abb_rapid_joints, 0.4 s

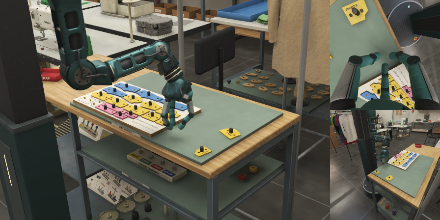R joints 11 -6 105 -29 -78 -136, 346 -106 73, -14 1 -99, -55 83 9, 24, tips 0 -20 153, 18 10 152, -18 10 152. Torso joints 811. Base. Camera -480 -1097 725, 56 71 -42, 77 -64 -5
MoveAbsJ [10.9,-5.8,104.7,-28.6,-77.7,-136.0], vmax, fine, tool0;
g_MoveTo 24.3;
Set_thumb [0.0,-20.3,152.6];
Set_index [17.7,10.2,152.3];
Set_middle [-17.9,10.3,152.1];
Set_torso [811.0];
Set_base [0.0,0.0,0.0];

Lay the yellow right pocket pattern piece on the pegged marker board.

MoveAbsJ [27.3,3.1,94.0,-26.4,-72.6,-147.0], vmax, fine, tool0;
Set_thumb [0.0,-19.9,152.6];
Set_index [17.7,10.5,152.2];
Set_middle [-17.9,10.6,152.0];
